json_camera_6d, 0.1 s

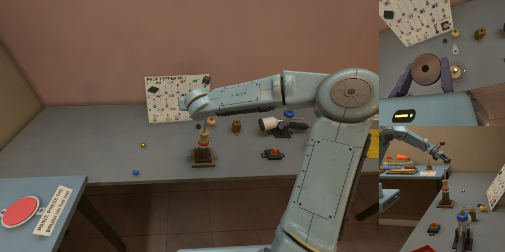R 44 -85 710, 6 -11 99, 100 3 -5, 54. Camera 738, 0 -75 -66
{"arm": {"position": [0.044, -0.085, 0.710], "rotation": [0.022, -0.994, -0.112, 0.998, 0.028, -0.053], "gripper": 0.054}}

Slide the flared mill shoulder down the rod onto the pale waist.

{"arm": {"position": [0.055, -0.084, 0.708], "rotation": [0.022, -0.994, -0.111, 0.998, 0.028, -0.053], "gripper": 0.045}}
